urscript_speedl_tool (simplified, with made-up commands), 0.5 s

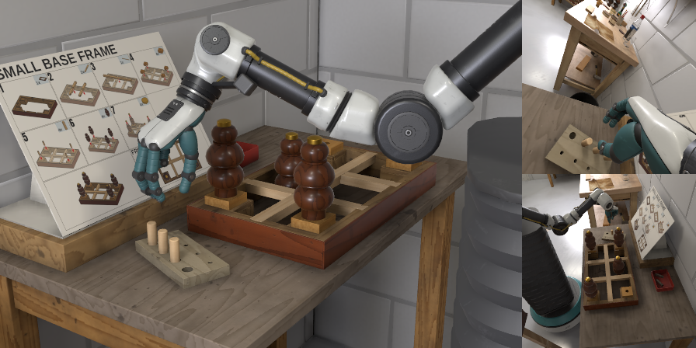R -144 422 1107, 0 100 0, -81 0 -58, 31, tips 15 24 124, 24 70 126, 6 70 125, -10 40 66, -22 39 59. Base. Camera 566, 0 34 94, 100 1 0

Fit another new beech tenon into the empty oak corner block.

speedl(in_tool([-0.004, 0.000, 0.002, 0.00, 0.01, 0.00]), a=5)
rq_move(171)
set_thumb([0.000, 0.000, 0.000])
set_index([0.000, 0.000, 0.000])
set_middle([0.000, 0.000, 0.000])
set_ring([0.000, 0.000, 0.000])
set_little([0.000, 0.000, 0.000])
set_base([0.003, -0.003, -0.001])
